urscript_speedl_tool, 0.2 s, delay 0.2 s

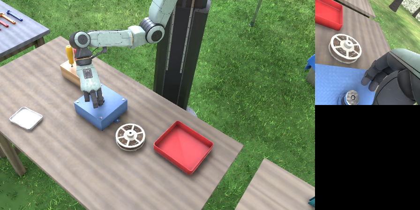R -206 912 847, 1 100 0, 34 0 -94, 43, tips 17 23 149, 31 85 150, 9 84 150, -14 48 80. Camera 1021, 6 74 67, 100 -7 0

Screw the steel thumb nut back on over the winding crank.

speedl(in_tool([0.014, 0.005, 0.000, 0.00, 0.00, -0.01]), a=5)
rq_move(216)
set_thumb([-0.002, 0.025, 0.000])
set_index([-0.005, -0.003, 0.000])
set_middle([0.000, 0.008, -0.001])
set_ring([0.000, 0.000, 0.000])
